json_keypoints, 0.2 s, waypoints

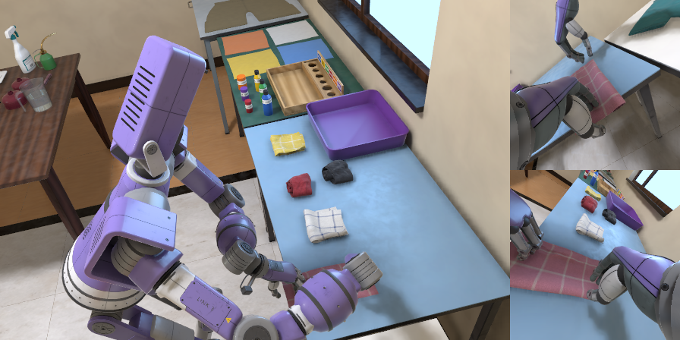R 561 -138 820, -1 -4 -100, 22 98 -4, 18, tips 14 30 124, 21 63 126, 4 64 125, -13 64 122. L 378 -106 776, 4 1 -100, -100 -7 -4, 41, tips 15 -19 125, 21 -76 126, 4 -74 126, -13 -75 122. Base. Camera 367 -804 1876, -2 75 -66, 99 -9 -13
{"right": {"points": [562.2, -133.2, 940.4, 556.7, -156.5, 821.2, 565.0, -119.1, 819.7], "thumb": [14.5, 30.1, 124.2], "index": [20.8, 63.4, 125.6], "middle": [4.0, 63.6, 125.2], "ring": [-12.9, 64.2, 122.0]}, "left": {"points": [373.1, -107.2, 895.5, 347.7, -108.0, 774.3, 408.2, -103.9, 776.8], "thumb": [14.6, -19.5, 124.5], "index": [21.3, -75.8, 125.5], "middle": [4.0, -74.4, 125.5], "ring": [-12.9, -74.9, 122.0]}, "base": [0.0, 0.0, 0.000]}

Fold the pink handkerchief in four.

{"right": {"points": [564.5, -149.4, 952.4, 557.9, -173.6, 833.3, 567.3, -134.1, 831.7], "thumb": [15.0, 28.4, 124.3], "index": [20.8, 65.2, 125.4], "middle": [4.1, 65.4, 125.1], "ring": [-12.9, 65.9, 122.0]}, "left": {"points": [359.2, -108.0, 891.9, 344.6, -108.6, 768.6, 407.4, -104.3, 777.6], "thumb": [14.7, -17.1, 124.5], "index": [21.2, -75.5, 125.3], "middle": [4.0, -75.6, 125.5], "ring": [-12.9, -77.1, 122.0]}, "base": [-0.1, 0.1, 0.000]}
